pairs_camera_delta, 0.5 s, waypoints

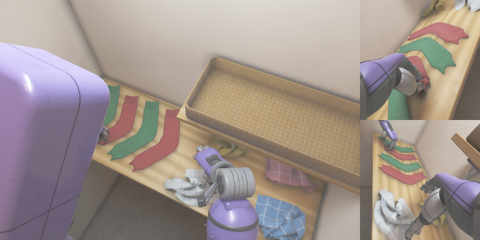R 76 158 808, 5 49 87, -40 -79 47, 96, tips 15 -12 123, 21 106 124, 4 107 125, -13 107 122. L -310 77 1045, 6 49 87, -87 44 -19, 0, tips 16 -46 121, 21 -58 125, 4 -55 124, -12 -52 122. Base. Camera 1748, -5 -49 -87

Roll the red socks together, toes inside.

R: position x=+0 y=+0 z=+0 thumb thumb_x=+0 thumb_y=+0 thumb_z=+0 index index_x=+0 index_y=+0 index_z=+0 middle middle_x=+0 middle_y=+0 middle_z=+0 ring ring_x=+0 ring_y=+0 ring_z=+0 | L: position x=+6 y=-20 z=-24 rotation rx=+0.0 ry=-0.1 rz=+0.0 thumb thumb_x=+6 thumb_y=-33 thumb_z=-21 index index_x=-1 index_y=+27 index_z=-13 middle middle_x=+1 middle_y=+11 middle_z=-5 ring ring_x=+0 ring_y=+1 ring_z=+0 | base forward=+0 left=+0 turn_left=+0.0
